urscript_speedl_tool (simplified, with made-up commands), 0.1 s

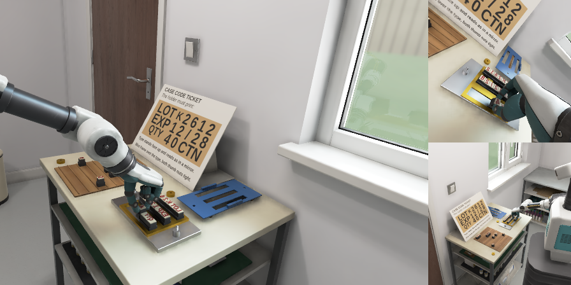R -135 404 630, 0 100 0, 75 0 67, 4, tips 15 33 124, 16 60 125, 6 45 63, -10 43 56, -22 42 51. Base. Camera 458, 4 33 94, 99 -11 0

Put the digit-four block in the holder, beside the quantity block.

speedl(in_tool([-0.001, 0.004, 0.023, 0.00, 0.00, 0.00]), a=5)
rq_move(255)
set_thumb([0.000, 0.000, 0.000])
set_index([0.000, 0.000, 0.000])
set_middle([0.000, 0.000, 0.000])
set_ring([0.000, 0.000, 0.000])
set_little([0.000, 0.000, 0.000])
set_base([0.000, 0.000, 0.00])
